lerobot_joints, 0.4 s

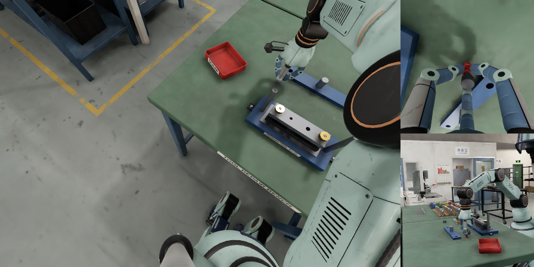R joints -27 38 65 -5 68 28, 536 272 32, -1 0 -100, 100 1 -1, 13, tips 0 -14 146, 12 7 146, -13 7 146. Torso joints 160. Base. Camera 25 245 534, 28 23 -93, 62 -78 0
{"j1.pos": -26.7, "j2.pos": 37.7, "j3.pos": 64.7, "j4.pos": -5.2, "j5.pos": 68.1, "j6.pos": 27.6, "grip.pos": 9, "thumb_x.pos": 0.0, "thumb_y.pos": -14.5, "thumb_z.pos": 145.9, "index_x.pos": 12.2, "index_y.pos": 7.0, "index_z.pos": 145.9, "middle_x.pos": -13.1, "middle_y.pos": 6.9, "middle_z.pos": 145.6, "t1.pos": 160.3, "forward.pos": 0.0, "left.pos": 0.0, "turn_left.pos": 0.0}

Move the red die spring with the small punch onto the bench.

{"j1.pos": -26.7, "j2.pos": 37.7, "j3.pos": 64.7, "j4.pos": -5.2, "j5.pos": 68.1, "j6.pos": 27.6, "grip.pos": 20, "thumb_x.pos": 0.0, "thumb_y.pos": -23.9, "thumb_z.pos": 146.1, "index_x.pos": 20.5, "index_y.pos": 11.9, "index_z.pos": 146.0, "middle_x.pos": -21.3, "middle_y.pos": 11.7, "middle_z.pos": 145.7, "t1.pos": 160.3, "forward.pos": -0.2, "left.pos": -0.1, "turn_left.pos": 0.0}
